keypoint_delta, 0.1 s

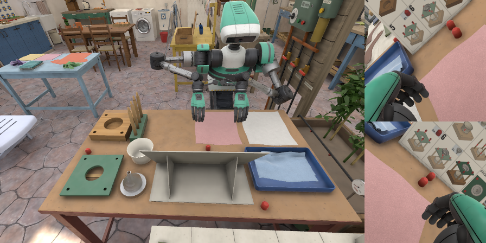R 86 615 795, 0 100 -3, 2 -3 -100, 60, tips 15 9 124, 21 84 125, 4 84 125, -13 84 122, -27 87 109. L 287 615 784, 1 100 -1, 15 1 99, 60, tips 15 -9 124, 21 -84 125, 4 -84 126, -13 -85 122, -28 -87 109. Base. Camera 696, -2 63 77, 100 3 0

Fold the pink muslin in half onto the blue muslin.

R496504501498499498498500507t500500500i500500500m500500500r500500500l500499500 L496505502501499505499499496t500500500i500500500m500500500r500501500l500501500 B500500500
